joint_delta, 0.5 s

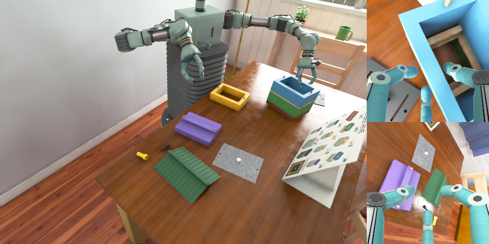R joints 107 70 -85 135 -149 100 -83, 504 -325 278, 76 -7 -64, 28 -87 42, 50, tips 0 -33 146, 28 17 146, -28 17 146. L joints 95 48 -95 74 -101 71 -76, 671 303 138, 41 -28 -87, 6 -94 33, 44, tips 0 37 147, 22 -15 145, -21 -16 145. Torso joints 259. Base. Camera 1231 -853 807, -62 39 -68, 51 86 3

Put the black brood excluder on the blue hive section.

R500500500500500500500501t500499500i501500501m499500501 L580512487520480578507514t500501500i510496502m490497502 B500500500
